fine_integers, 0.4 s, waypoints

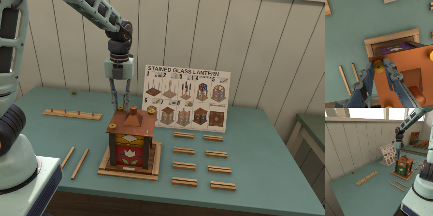R 361 -223 211, 0 0 -100, 5 -100 0, 23. Base. Camera -375 -400 657, 86 2 -51, 7 -99 8
36106,-22274,21082,31396,857,-14,2325,0,0,0

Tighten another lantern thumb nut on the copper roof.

36105,-22275,21085,31396,857,-14,3345,-3,-4,0
